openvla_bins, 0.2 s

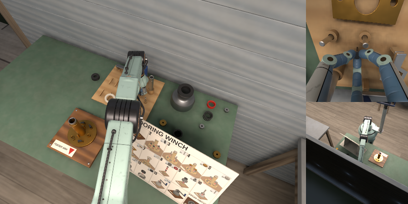R -69 -58 1006, 2 54 84, -60 -67 44, 5, tips 0 -11 148, 10 6 148, -8 5 148. Base. Camera 867, 4 -51 -86

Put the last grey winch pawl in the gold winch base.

128 128 128 128 128 128 0 128 134 126 121 125 125 130 127 125 128 128 128
